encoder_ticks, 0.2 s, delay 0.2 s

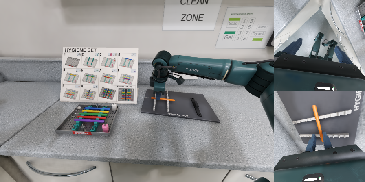R joints 110 50 -102 94 -98 86 -15, 553 -302 929, 32 -19 -93, -79 48 -38, 24. L joints 154 60 -116 122 -49 100 -104, 299 245 1045, 1 0 -100, 30 -96 0, 110. Torso joints 262. Base. Head -19 28. Camera 115 -30 1218, 83 -29 -47, -33 -94 0
3299,2613,882,3119,928,3027,1877,24,3797,2729,724,3439,1488,3189,865,110,262,0,0,2048,1828,2365

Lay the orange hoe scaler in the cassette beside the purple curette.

3283,2621,876,3130,913,3010,1886,24,3797,2729,724,3440,1488,3189,865,110,262,0,0,2048,1828,2365
